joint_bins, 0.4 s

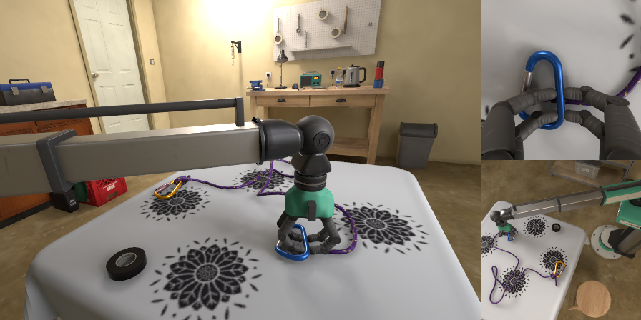R joints -35 276 277 0 -90 19, 896 593 717, 0 0 -100, 96 28 0, 8, tips 18 -13 130, 18 11 130, -18 12 131, -18 -12 131. Torso joints 633. Camera 959 167 1072, -41 84 -34, 90 42 -5

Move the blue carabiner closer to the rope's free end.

128 128 128 128 128 128 33 128 124 129 128 132 128 128 132 129 128 124 129 128
